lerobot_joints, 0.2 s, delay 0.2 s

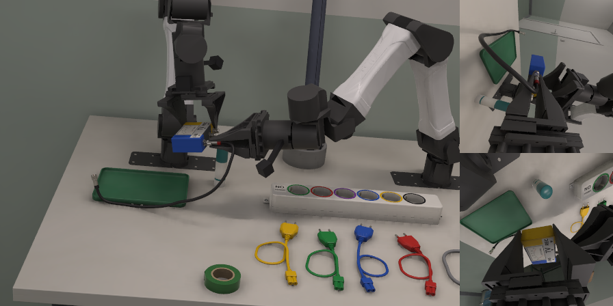R joints 7 -32 120 79 83 22, 190 -245 151, 19 15 -97, 23 96 19, 59. L joints 57 24 114 -32 44 -104, 285 -213 156, -24 -95 -19, -8 -17 98, 10. Camera 1625 -232 762, -91 3 -42, 0 100 8
{"right_j1.pos": 7.3, "right_j2.pos": -31.7, "right_j3.pos": 120.4, "right_j4.pos": 79.1, "right_j5.pos": 82.9, "right_j6.pos": 22.2, "right_grip.pos": 79, "left_j1.pos": 56.8, "left_j2.pos": 23.5, "left_j3.pos": 113.9, "left_j4.pos": -31.7, "left_j5.pos": 44.0, "left_j6.pos": -103.7, "left_grip.pos": 13}

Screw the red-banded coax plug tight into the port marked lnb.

{"right_j1.pos": 7.3, "right_j2.pos": -31.7, "right_j3.pos": 120.4, "right_j4.pos": 79.1, "right_j5.pos": 82.9, "right_j6.pos": 22.2, "right_grip.pos": 66, "left_j1.pos": 56.7, "left_j2.pos": 23.6, "left_j3.pos": 114.0, "left_j4.pos": -31.7, "left_j5.pos": 44.0, "left_j6.pos": -105.6, "left_grip.pos": 33}
